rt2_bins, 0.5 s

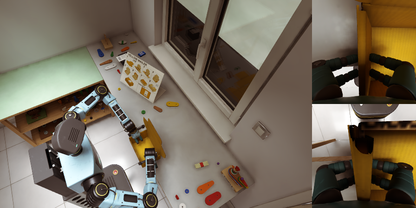R 421 -109 744, 1 0 -100, 2 100 0, 4, tips 19 -10 106, 19 10 105, -19 10 105, -19 -10 105. L 427 110 771, 21 -8 -97, -3 -100 8, 16, tips 19 15 110, 19 -17 106, -19 -17 106, -19 18 107. Base. Camera 240 -523 2197, 27 49 -83, 88 -48 0

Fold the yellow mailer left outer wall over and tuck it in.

0 128 128 128 128 128 128 255 128 128 128 128 128 128 128 128 128 128 128 128 128 128 130 121 130 128 254 128 126 126 128 130 127 128 131 126 128 126 128 128 128 128
